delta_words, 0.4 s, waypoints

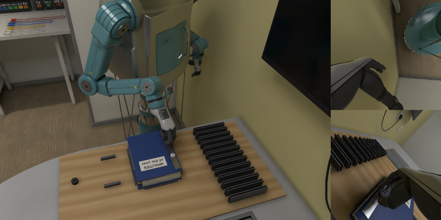R 21 750 690, 0 100 0, 47 0 -88, 23, tips 13 27 124, 24 65 125, 6 65 125. L 151 806 1314, -53 59 61, -65 -75 15, 96, tips 15 12 123, 21 -106 124, 4 -106 125. Base. Camera 1592, 1 66 75, 100 -2 0

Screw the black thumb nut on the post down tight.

R right 0 ccw 15 open 1t500500500i500499500m500501500 L right 0 tipaway 0 B500500500
